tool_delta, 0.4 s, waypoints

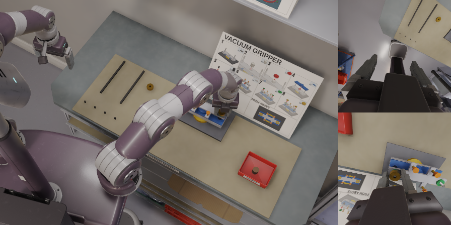R 252 1512 806, 0 100 0, -100 0 8, 36. L -348 1257 858, 0 100 0, 97 0 -25, 94. Base. Camera 1627, 3 88 47, 100 -3 0

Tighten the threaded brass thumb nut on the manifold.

R500500501500500395500 L500500500 B500500500
